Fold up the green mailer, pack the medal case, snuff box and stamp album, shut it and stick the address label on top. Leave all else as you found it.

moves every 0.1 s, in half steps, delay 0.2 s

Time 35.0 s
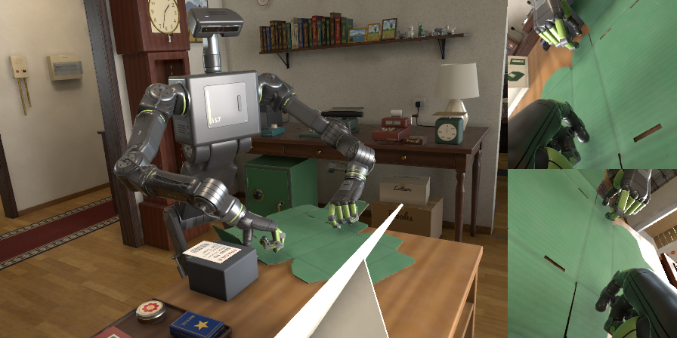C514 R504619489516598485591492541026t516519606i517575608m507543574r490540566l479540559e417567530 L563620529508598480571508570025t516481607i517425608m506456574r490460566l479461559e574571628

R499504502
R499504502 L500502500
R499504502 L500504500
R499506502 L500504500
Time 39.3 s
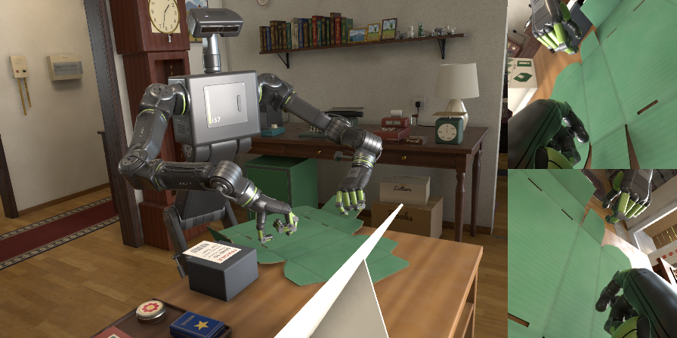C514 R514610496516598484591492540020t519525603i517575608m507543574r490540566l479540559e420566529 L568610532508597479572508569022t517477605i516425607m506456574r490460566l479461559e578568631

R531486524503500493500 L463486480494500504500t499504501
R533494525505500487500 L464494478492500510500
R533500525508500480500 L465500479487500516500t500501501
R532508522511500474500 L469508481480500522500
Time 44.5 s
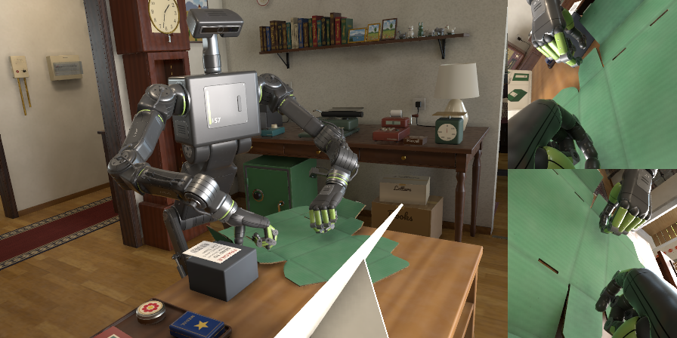C514 R499616487516598484591492540026t516519606i517575608m507543574r490540566l479540559e413566529 L545618517504597476572514568000t518460606i519449608m507456571r491460562l479461556e567573618

L498518504t500498499m500500499
L501510503
L501506503r500500499
Lt501491495i502508495
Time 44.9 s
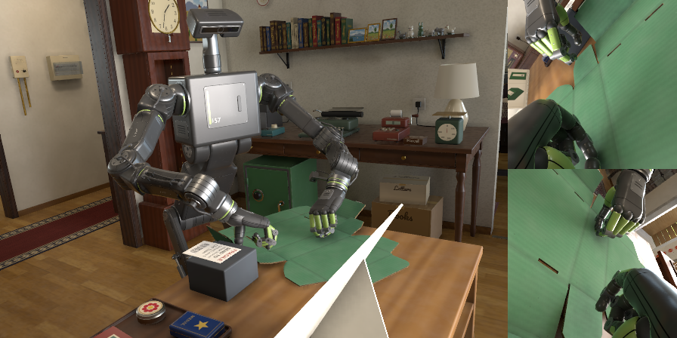C514 R499616487516598484591492540026t516519606i517575608m507543574r490540566l479540559e413566529 L545621517504597476572514568000t517460606i519449608m507456569r490459561l478460555e565574618

Lt502484490i503515489m500500499r500499499l501500499
Lt503481487i504517487m500500497r500499498l500499498
L501504503r500499497
Lt503481487m500500497l500499498
Lm500499498r500499498l500499498
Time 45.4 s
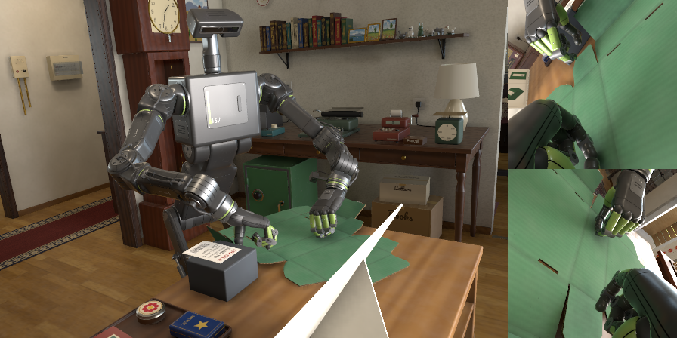C514 R499616487516598484591492540026t516519606i517575608m507543574r490540566l479540559e413566529 L545621517504597476572514568000t517460606i520450607m507456566r490458559l478459554e565574618

Lm500499498r500499498
Ll500500499
Lt503483489i504515489m500499498r500499498l500500498
Lt502487492i503511492m500499497r500499498l500499498
L501510503t501492495i501506495r500499498l500499498
L501516503t501498498i501502499m500499497r499499498l500499498
L501522503t500500499i499499500m499500500r499500500l501500500
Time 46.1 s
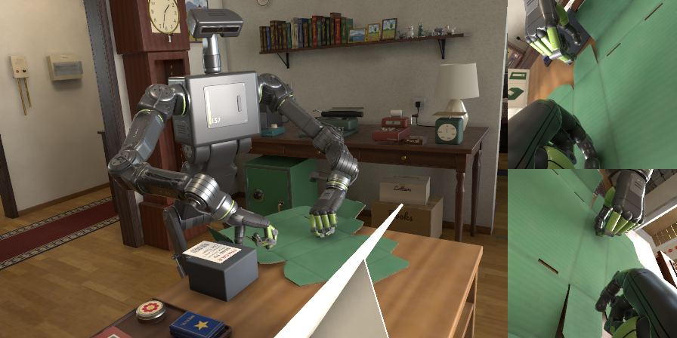C514 R499616487516598484591492540026t516519606i517575608m507543574r490540566l479540559e413566529 L545621517504597476572514568000t517460606i519450607m507454562r490457555l478458550e565574618

L499526502t501494496i499504497m500501504r500501503l501502503
L501528503t503487492i502510493m500502505
L501532503t503484490i503513491m500501503
L501534503m499500500r500500499l501500500
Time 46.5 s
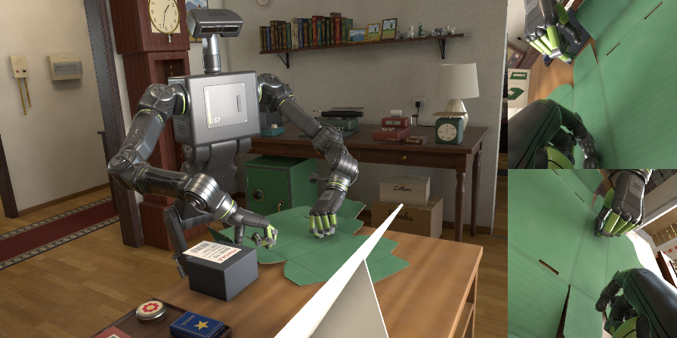C514 R499615488516597484591492540026t516519606i517575608m507543574r490540566l479540559e413566529 L545622517504597475572514568000t517460603i521450605m506454561r490457555l478458550e565574617

Lt503486492i503511493m500499498r500499498l500499498
Lt502490495i502508496m500499497r500499498
L501534503t502494498i502504499r500499498l500499498
Lt501499501i501500502m500499497r499499498l500499498
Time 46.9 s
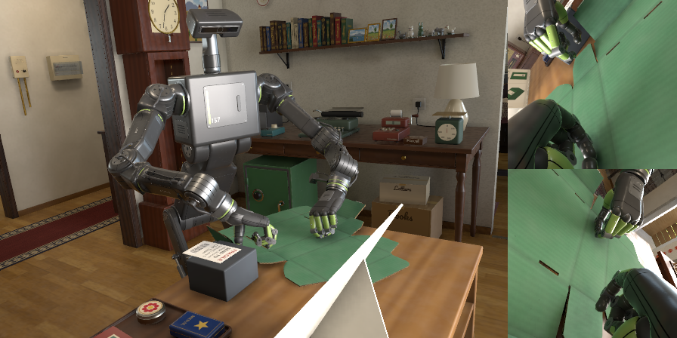C514 R499615488516597484591492540026t516519606i517575608m507543574r490540566l479540559e414566529 L545622517504597475572514568000t517460603i520450604m506455563r490457556l478458551e564574617

Lt501498501m501500500r499500500l501500500
R501506498 L500534504t502491497i500506498m500501503r500501502l501501502
R502516501 Lt503484492i502513493
R506526502 L501536503t504483492i503514493
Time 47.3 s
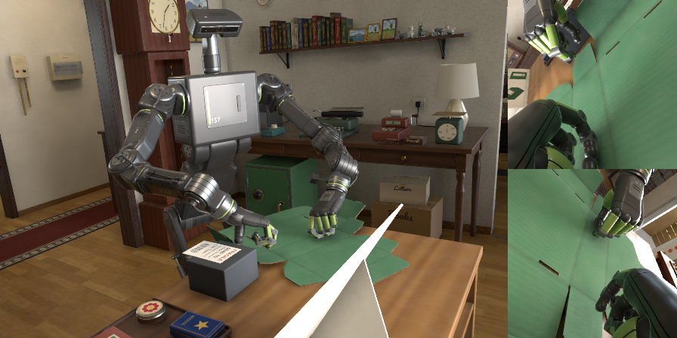C514 R499615488516597484591492540026t516519606i517575608m507543574r490540566l479540559e413566529 L545622517504597475572514568000t517460602i521450603m507454560r490456554l478457549e564574617

R509524504 Lt504482492
R513514505500502500500 Li503515492m500500499
R515506506
R515504506 Lr500500499
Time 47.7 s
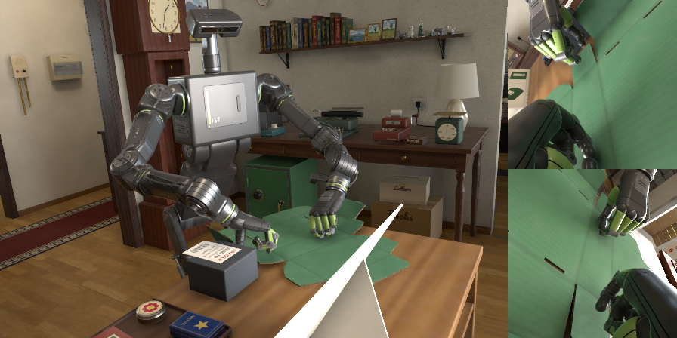C514 R500619488516597484591492540026t516519606i517575608m507543574r490540566l479540559e415567530 L545622517505597475572514568000t516460602i520450604m506455563r490457556l478458551e564574617

R516498509t501501500 Lt504481491
R518490510 Li503515491
R521486511t501503499 L501538503i503516491
R524486514t501504498
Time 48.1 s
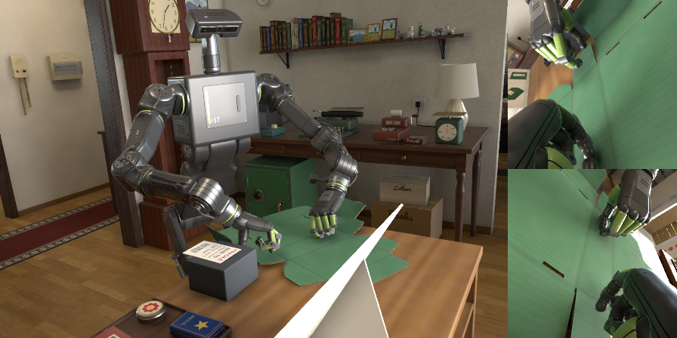C514 R501619489515597483592492539028t516516607i517575608m507543574r490540566l479540559e415568530 L545622517505597475572514568000t516461603i520450604m506455562r490457556l478458551e564574617

R526486515t501506497
R526486515t501507497
R528486516t501508496
R530488517t502509496
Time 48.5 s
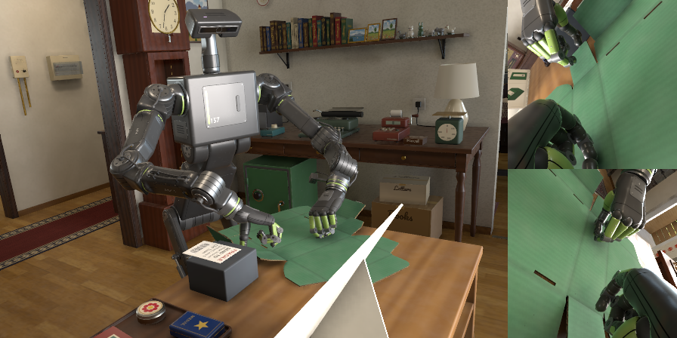C514 R503615490515597483592493539030t516514608i517575608m507543574r490540566l479540559e415566529 L545622517505597475572514568000t516461603i520451605m506455562r490457556l478458551e565574617

R530492517t502509496
R531496519t502508496
R529500519
R528506516
